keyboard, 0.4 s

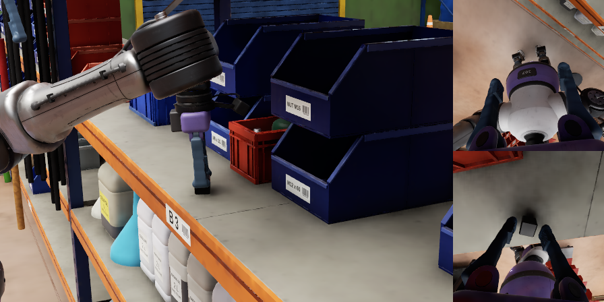R -54 370 1178, 6 100 0, -2 0 -100, 43. L -443 125 1305, 0 100 0, 93 0 -37, 100. Camera 405, -1 27 96, 100 2 0

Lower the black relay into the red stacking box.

R> d1 f8
